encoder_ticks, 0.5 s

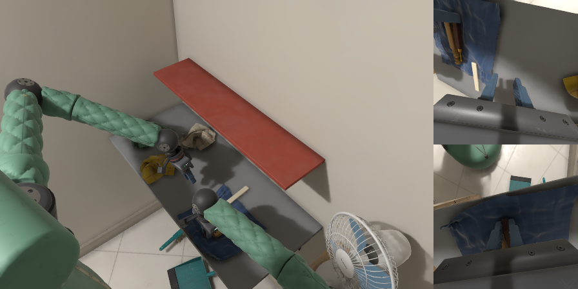R joints 69 9 -99 105 -114 84 -85, 539 209 21, 0 0 -100, -6 100 0, 15. L joints 75 82 -101 122 80 -47 45, 599 420 86, 22 -33 -92, -5 94 -35, 34. Torso joints 752. Base. Camera 208 -330 1164, 39 57 -72, 82 -57 0
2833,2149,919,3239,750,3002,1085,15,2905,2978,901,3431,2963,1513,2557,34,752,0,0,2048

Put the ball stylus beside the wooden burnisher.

2833,2150,919,3238,751,3001,1082,30,2905,2953,903,3426,2935,1498,2591,34,752,0,0,2048
